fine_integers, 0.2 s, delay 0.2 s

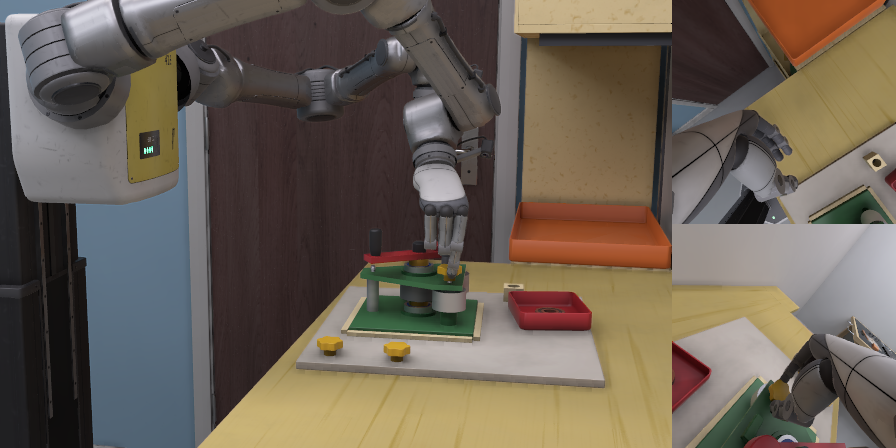R 598 -67 112, 1 -2 -100, 20 -98 2, 16, tips 15 27 134, 16 69 135, 7 48 72, -11 44 63. L 547 289 188, 0 -71 -71, 0 -71 71, 30, tips 15 -27 135, 26 -74 136, 7 -74 135, -11 -43 71. Base. Camera 676 -1395 411, -18 97 -18, 98 18 0
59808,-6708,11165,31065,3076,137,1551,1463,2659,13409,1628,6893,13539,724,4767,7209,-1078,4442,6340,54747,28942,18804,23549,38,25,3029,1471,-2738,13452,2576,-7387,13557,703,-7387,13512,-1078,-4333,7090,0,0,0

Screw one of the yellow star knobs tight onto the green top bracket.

59782,-6705,11070,29130,-11230,-42,65,1563,3859,13209,1774,5806,13240,730,4868,6814,-1077,4561,6048,54787,28927,18785,23542,36,16,3031,1471,-2771,13464,2574,-7393,13555,701,-7378,13545,-1080,-4388,7031,23,10,1
